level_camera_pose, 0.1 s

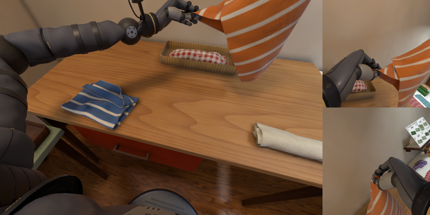R 314 -117 400, -21 44 87, 94 -15 30, 0, tips 13 43 122, 19 55 126, 4 58 126, -13 50 122, -27 52 109. L 114 167 504, 98 17 -11, -17 40 -90, 0, tips 15 -41 125, 22 -52 126, 3 -50 126, -13 -47 122, -28 -49 109. Base. Head 15 52. Camera 1287, 0 79 62, 100 0 0
R579471350479544587594485530000t500500500i500500500m500500500r500500500l500500500 L528542376598517489483540410000t500500500i500500500m500500500r500500500l500500500 B500500500 E500500

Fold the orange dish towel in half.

R580473350474545585591483537000t505521490i501484494m500490496 L525539376596526490480543412000t504470485i497520491m501508495
